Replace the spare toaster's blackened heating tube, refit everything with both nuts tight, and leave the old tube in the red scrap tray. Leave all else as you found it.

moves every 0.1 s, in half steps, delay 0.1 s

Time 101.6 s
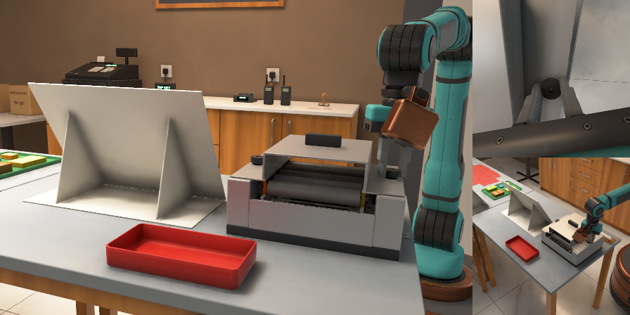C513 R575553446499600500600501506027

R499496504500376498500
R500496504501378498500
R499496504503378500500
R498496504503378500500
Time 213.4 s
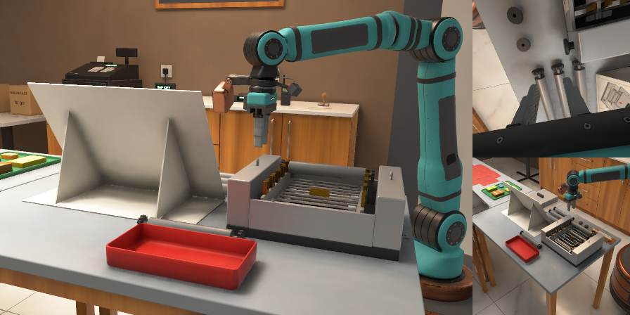C513 R519551510500600500468500405037

R603480412
R601482412
R601484412
R601486412
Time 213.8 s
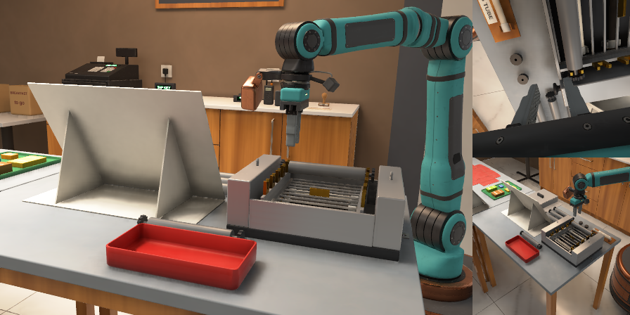C513 R534548496500600501468500405037

R598492415
R576508433
R551524457
R523526480
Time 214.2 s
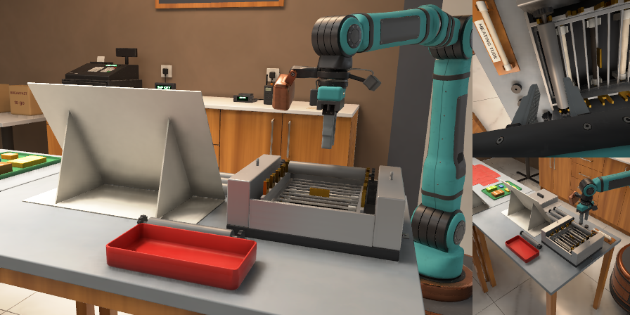C513 R553546480500600501468500405037

hold
hold
hold
hold
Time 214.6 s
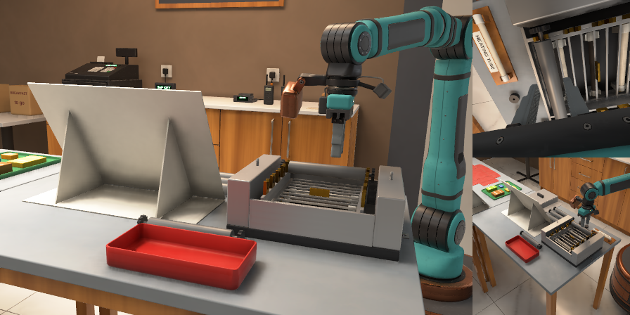C513 R556550477500600500468500405037

hold
R501500502
hold
hold
R501498502
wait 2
R501514502500502500500
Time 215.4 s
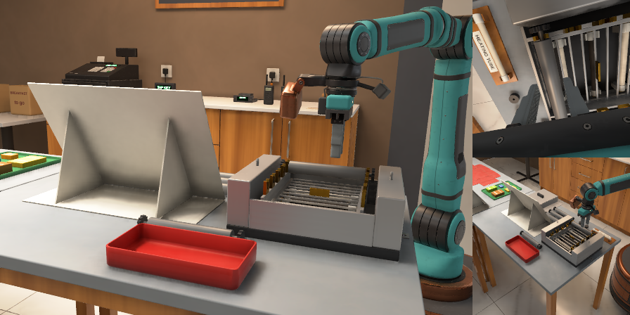C513 R556550477500600500468500405037

R501530502
R501544502
R503546501
R503538501
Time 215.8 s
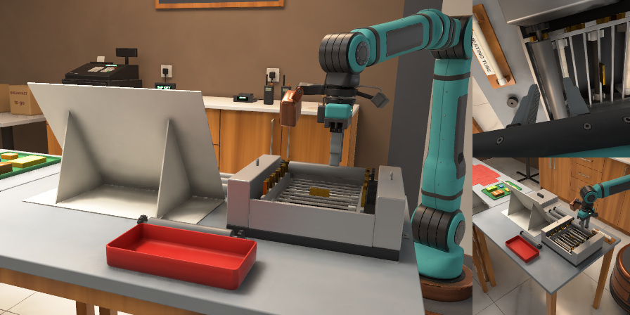C513 R556556477500600500467500406037

R503530501
R501516502
hold
hold
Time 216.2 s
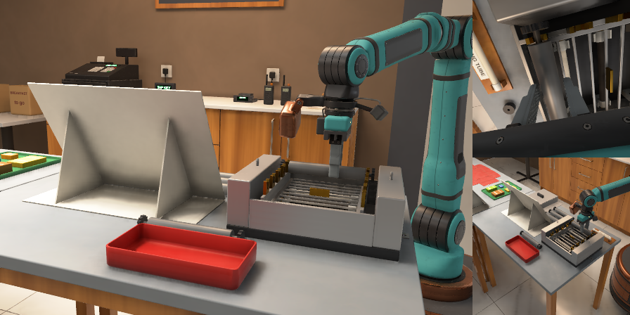C513 R556561477500600500467500406037

R503498501500500500463
hold
hold
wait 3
R503484501
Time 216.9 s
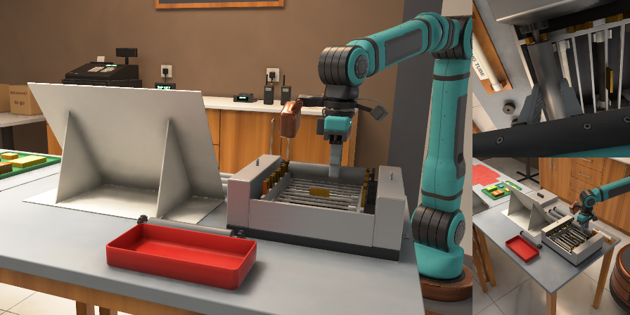C513 R556561477500600500467500406027

R501466502
R499438504
R493422511
R474422535
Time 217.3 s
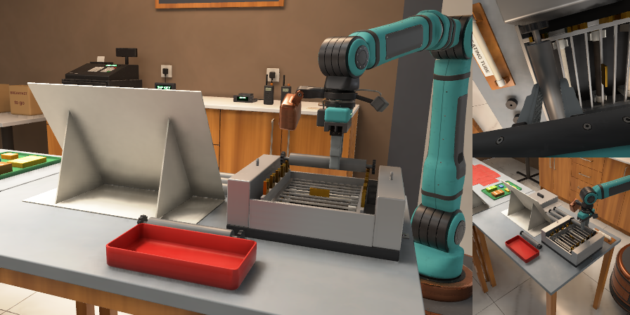C513 R555555477500600500467500406027

R449436560
R429466586
R420494598
R417514601501500502500
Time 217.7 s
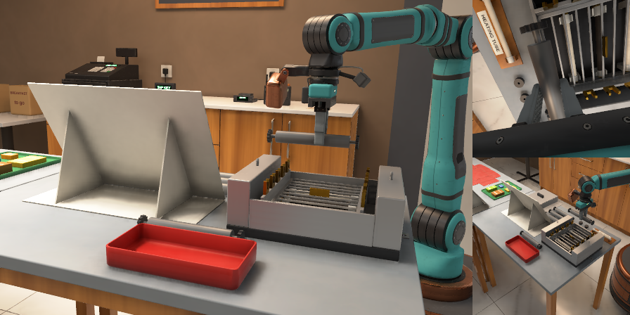C513 R546545488501600500467500406027

R416518601
R416520601
R417520603
R417520603
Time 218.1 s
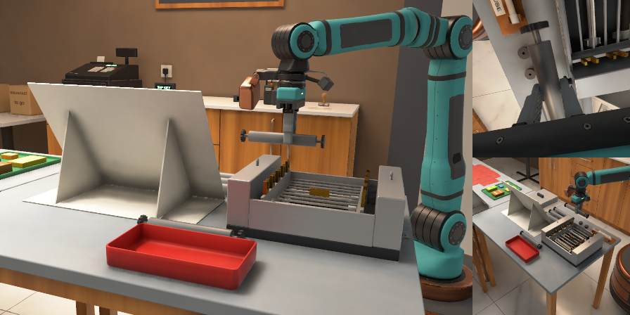C513 R531549506501600499467500406027

R417520603
R416520601
R418524600
R423538595
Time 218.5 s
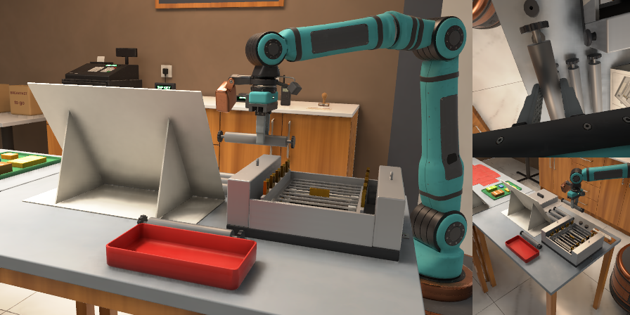C513 R516553524501600499467500406027

R430556586
R446582565
R466602542
R486604520
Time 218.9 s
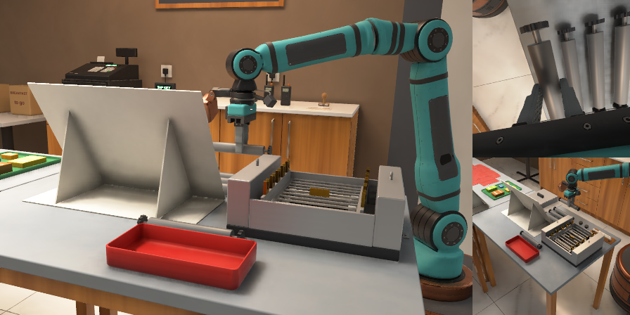C513 R504564538501600499467500406027

R496590508
R503560501
R502534499
R502514499
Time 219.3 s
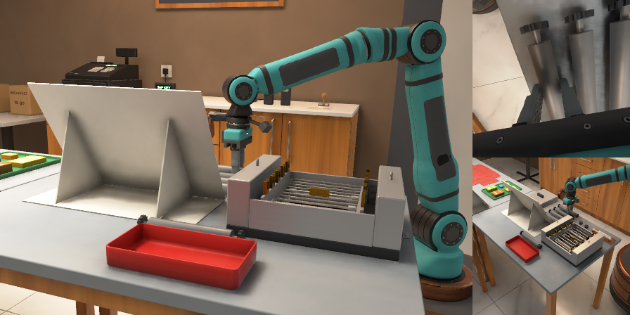C513 R503579540500600500467500406027

hold
hold
R502500499500500500510
hold
hold
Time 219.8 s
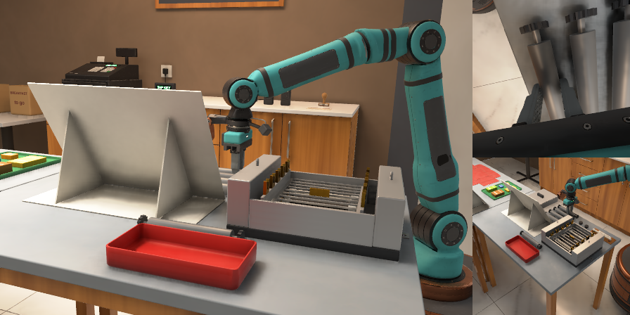C513 R503581540500600500467500406035

hold
R504496501
hold
hold
hold
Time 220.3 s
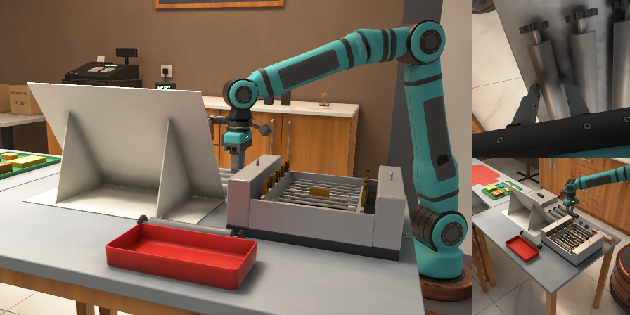C513 R503581540500600500467500406037

hold
hold
hold
R504496499
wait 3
R502470499
R503442497
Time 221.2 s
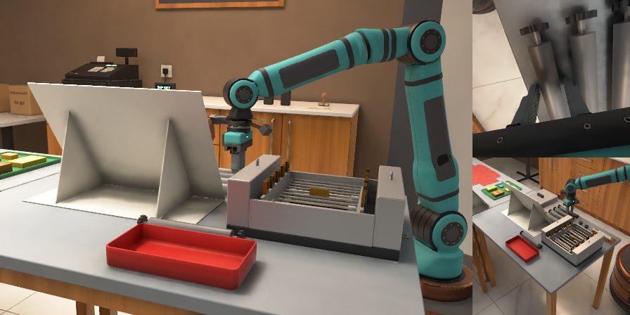C513 R503581540500600500467500406037

R508408487
R517396471500500500480
R528398448
R539412425
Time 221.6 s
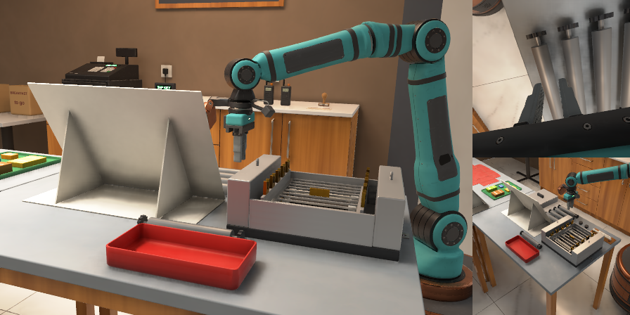C513 R504566537500600500467500406017

R548432407
R553446397
R556460393
R556468389
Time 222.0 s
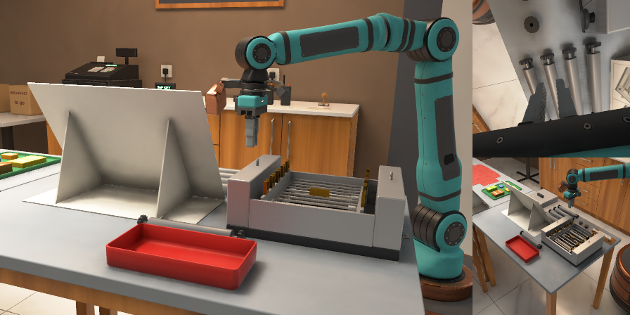C513 R512554520500600500467500406017

R556478389
R558482386
R558488386
R558490386
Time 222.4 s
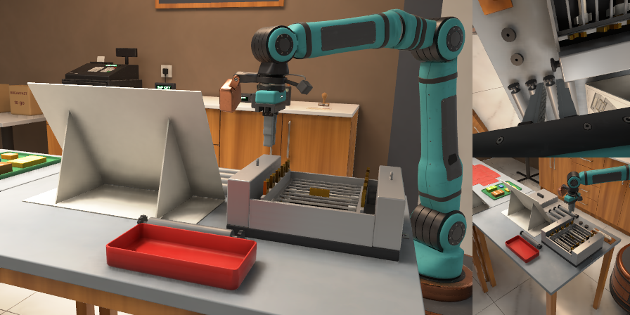C513 R522550500500600501467500406017

R558494386
R558494386
R558496386
R558498386
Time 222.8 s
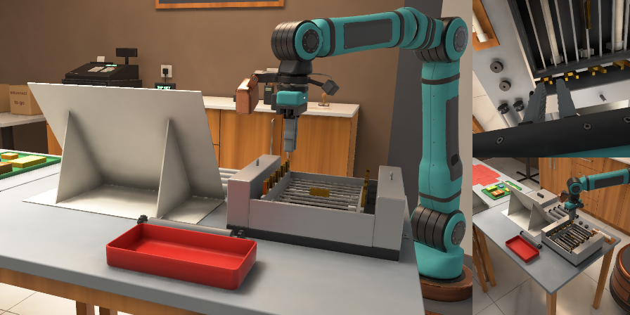C513 R532549480500600501467501406017

R558506388
R555516396
R539534425
R523544456
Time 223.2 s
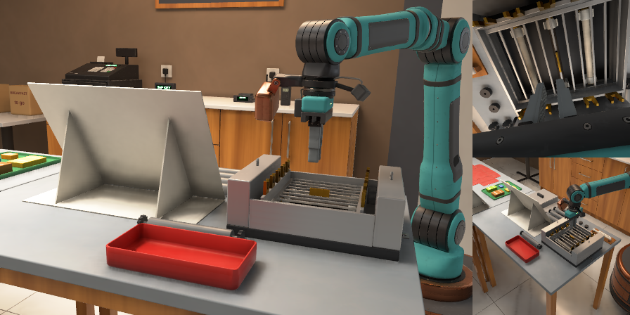C513 R542551460500600501467501406017

R507536485
hold
R501502502
hold
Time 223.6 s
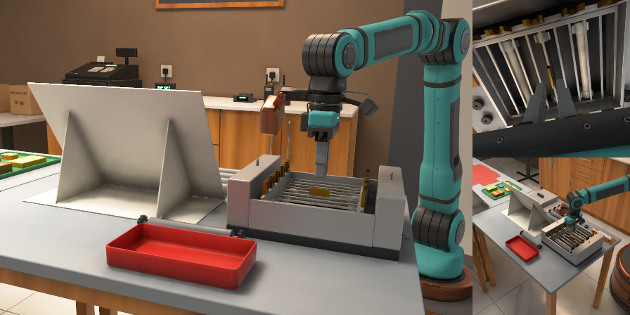C513 R544557457500600500467500406017

hold
hold
hold
R501498502
R499498503
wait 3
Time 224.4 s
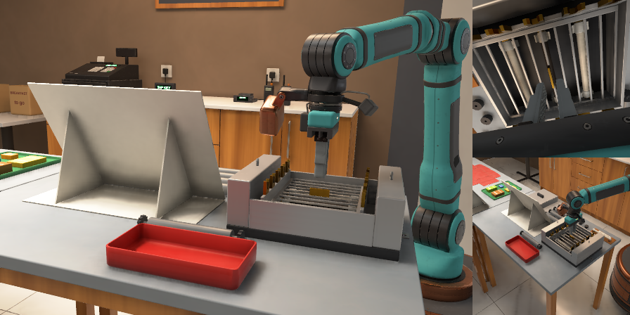C513 R543557457500600500467500406017

R503514501
R503532503
R503546501
R503546501
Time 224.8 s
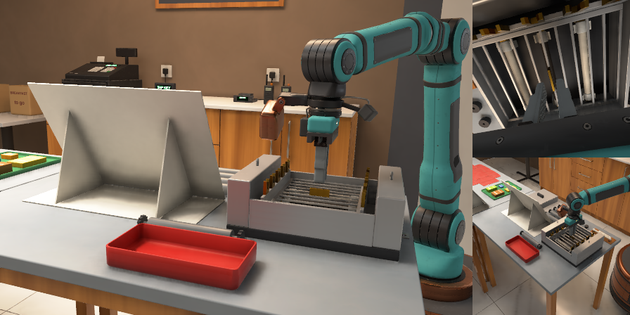C513 R544560457500600500467500406017

R503540501
R503530501
R501516502
hold
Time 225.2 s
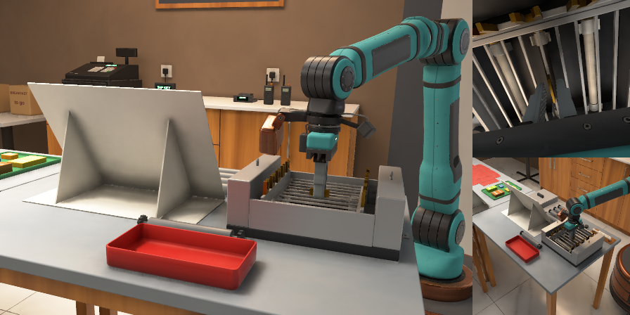C513 R544567457500600500467500406017

R501498502
R503498501500500500483
hold
hold
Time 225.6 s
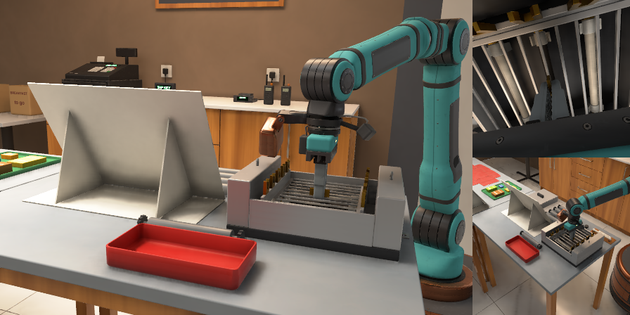C513 R544568457500600500467500406003

R501498502
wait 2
R501478502
R501458502
R501440502
R503436501
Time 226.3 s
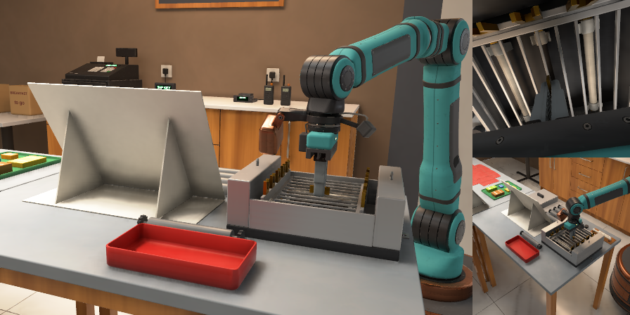C513 R543565457500600500467500406004

R502434499
R501430496
R497418478
R490412453
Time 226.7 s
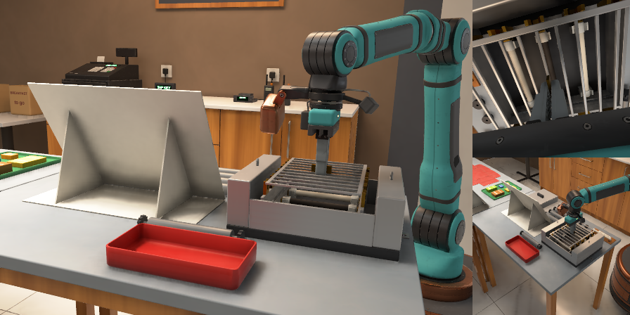C513 R544554457500600500467500406004

R484430417
R478458389
R476484373
R475494367
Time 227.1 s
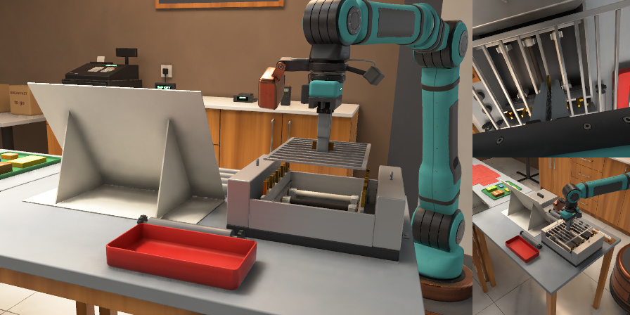C513 R541542444500600501467501406004

R477498368
R475500369
R475502369
R474506371
